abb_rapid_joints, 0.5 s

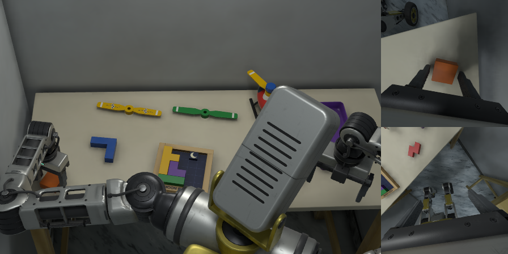R joints 117 44 -86 123 -61 98 -99, 313 -137 299, 0 0 -100, 0 -100 0, 110. L joints 104 123 -118 99 -101 76 -17, 163 596 24, 0 0 -100, -6 100 0, 67. Torso joints 380. Base. Camera -560 -125 1448, 59 25 -77, 44 -90 5
T_ROB_R: MoveAbsJ [116.9,44.2,-86.2,122.7,-61.4,98.0,-98.7], vmax, fine, tool0;
T_ROB_R: g_MoveTo 110.0;
T_ROB_L: MoveAbsJ [104.4,123.0,-118.2,99.5,-100.8,75.7,-17.0], vmax, fine, tool0;
T_ROB_L: g_MoveTo 67.4;
Set_torso [380.5];
Set_base [0.0,0.0,0.0];

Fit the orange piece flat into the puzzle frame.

T_ROB_R: MoveAbsJ [116.9,44.3,-86.2,122.8,-61.4,98.0,-98.7], vmax, fine, tool0;
T_ROB_L: MoveAbsJ [103.7,123.2,-116.4,100.2,-100.4,76.9,-16.9], vmax, fine, tool0;
T_ROB_L: g_MoveTo 37.3;
Set_base [-0.1,0.0,0.0];
